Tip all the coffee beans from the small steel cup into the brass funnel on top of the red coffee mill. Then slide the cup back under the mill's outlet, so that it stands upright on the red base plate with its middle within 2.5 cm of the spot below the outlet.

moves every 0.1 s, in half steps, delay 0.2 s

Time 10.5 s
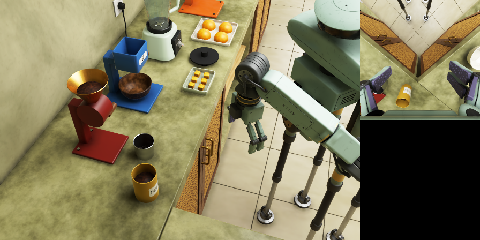C545 R538706440500600500544500410120e607688401

hold
R496504507504496501500
R489512520513490503500
R482518532519484503500
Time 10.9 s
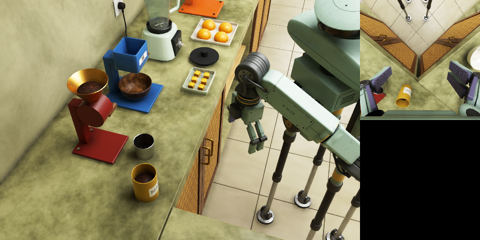C545 R538706441500600501545501410120e607688401

R475522538526478503497
R474524540528476505500
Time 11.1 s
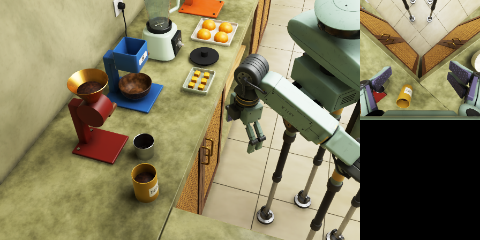C545 R536707443499600506548506412120e607689401

R472524541530474504500e508520492
R472522541530474504500
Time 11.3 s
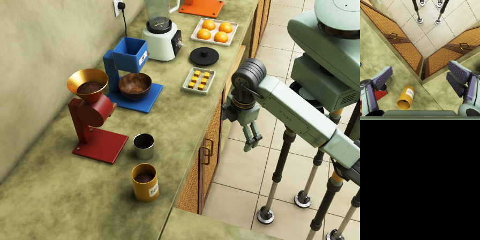C545 R533710448496598517556516419117e606691400

R471518539530472502497
R473518536530474502500
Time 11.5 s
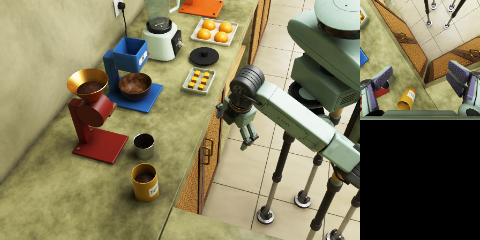C545 R530712452493596527564525427117e607693399

R472516535530474502500
R471514531531474500500
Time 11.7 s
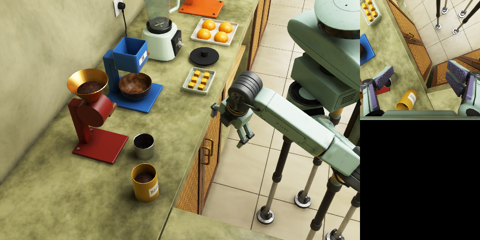C545 R527714456489593536570533437114e607696398

R469510529531472500496e511524493
R468510525531472498500e511520495
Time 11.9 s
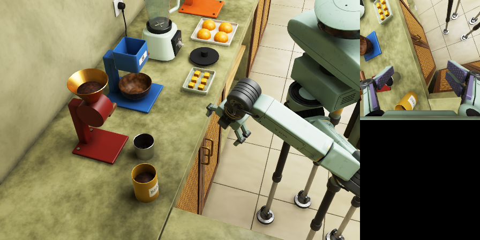C545 R524716459486588545576539447114e608699397

R469506523531474498495
R468506519530474496500
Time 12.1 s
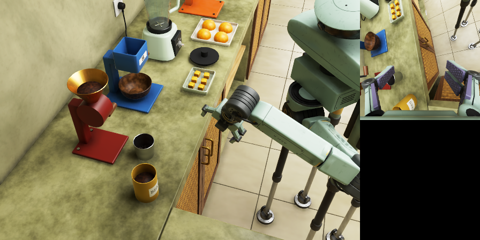C545 R522717462482585550579543457110e608700397

R465504516529476494496
R462504514531476494500
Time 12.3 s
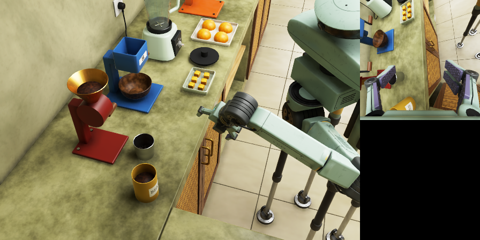C545 R517718464477577559584546472106e609703396

R459504511531476494496
R456508508531476494500
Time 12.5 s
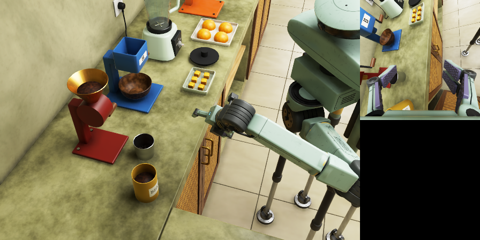C545 R515718466475573564587546481103e609704396

R455510504529476494500
R451518501530474496500e503528495
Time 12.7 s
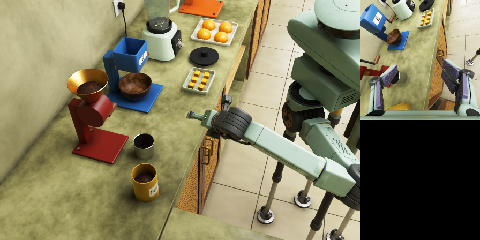C545 R509719467470564570590544497100e608709394

R452522499529474498500
R452528499529472500500
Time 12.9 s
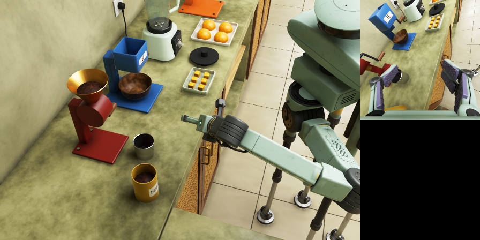C545 R504720467465557574590542510100e607712394

R453530496527470501500
R457532493525466499500
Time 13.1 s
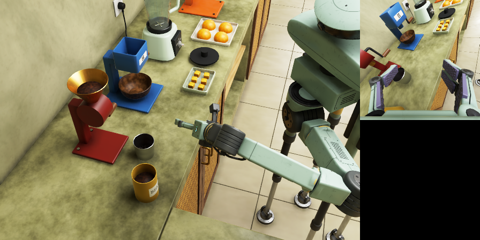C545 R499723467458549576589540523100e608716393

R461530494523466500500
R464528495521466501500
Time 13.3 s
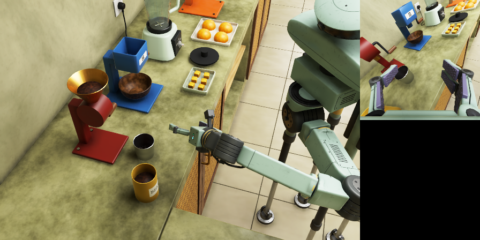C545 R495725467452544576586538533100e608718393

R466528497521466501500
R468526496520466499500
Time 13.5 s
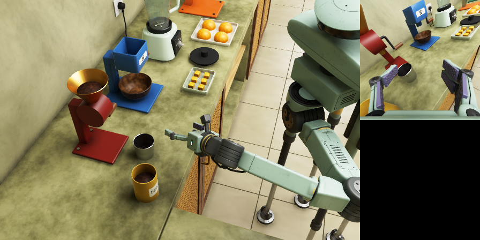C545 R490729466440537571580533550100e611720393

R470526498520466499500
R468524498520464497500
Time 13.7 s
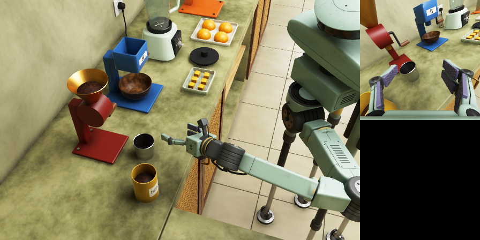C545 R487732466432532567574529561100e613719394

R471524500519464495500
R474522503519466495500
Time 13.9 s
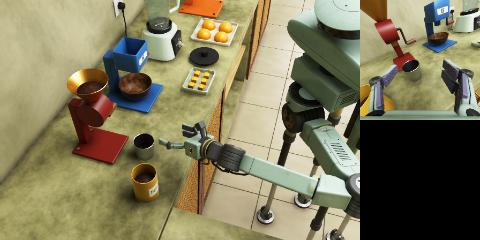C545 R484734466427528562568524569100e613717394

R476520504517468495500
R476518504517468495500
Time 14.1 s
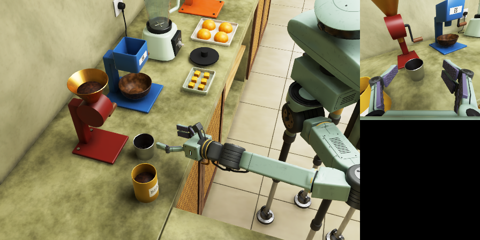C545 R481737466418525552556516581100e611703396

R480514501515472496500e451424526
R482510503514476496500e459456515
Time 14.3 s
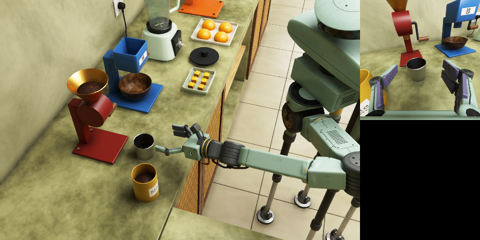C545 R478739466413524544547510588100e606692399

R488508501510482497500
R490506503508486498500
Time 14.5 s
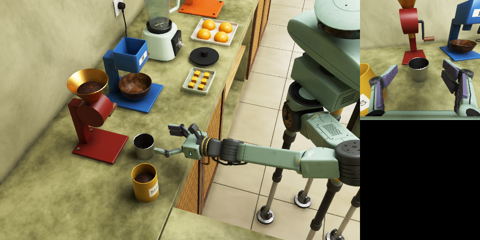C545 R476740467410523538539504592100e601688401

R494504502506490498500e484492502
hold
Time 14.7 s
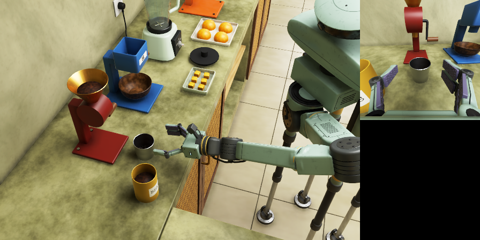C545 R475741467408522533535501594100e598686402

hold
R496504501
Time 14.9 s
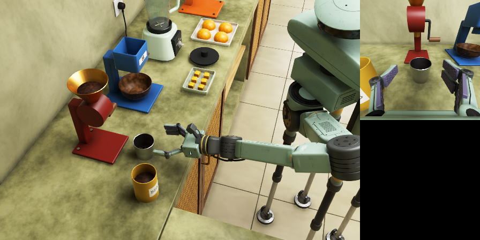C545 R475741467408522532532500595100e597686402

R483522507e474530487
R468542513e451562474
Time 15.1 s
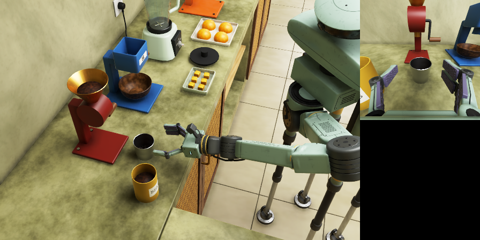C545 R475741467408522532533500595100e597686402

R455556518e434576470
R448556521e421562484
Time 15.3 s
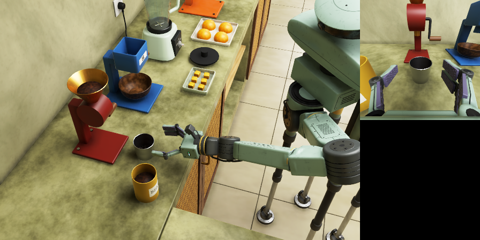C545 R472745468408522532533500595100e592692399

R446546521e420542497
R448532521499500498492e431526504
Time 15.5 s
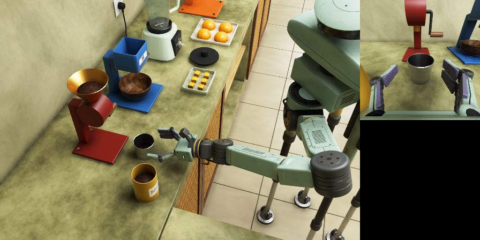C545 R466751470408522532533500595100e584699397

R455516517e446512508
R466506511e463506508
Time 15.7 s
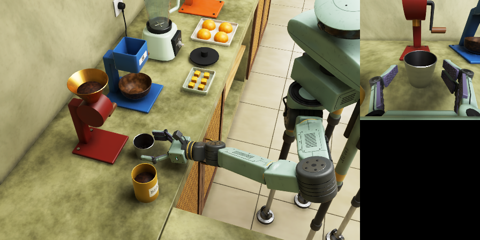C545 R462754472408522532533500594100e580701397

R481502505e481498505
Re491496505
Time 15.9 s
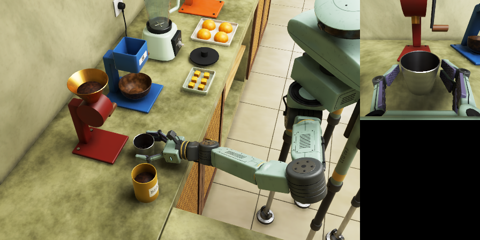C545 R457756474408523532533500594092e573703398

hold
R500498500500500500473
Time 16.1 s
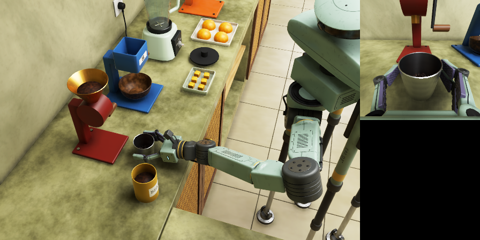C545 R456756474408523532533500595092e572703399

hold
hold
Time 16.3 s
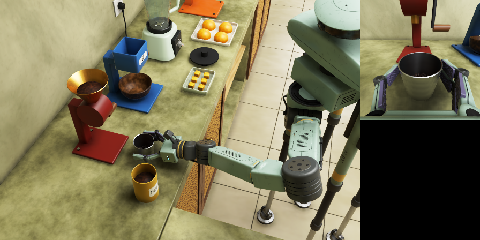C545 R456756474408523532533500595092e572703399

hold
hold
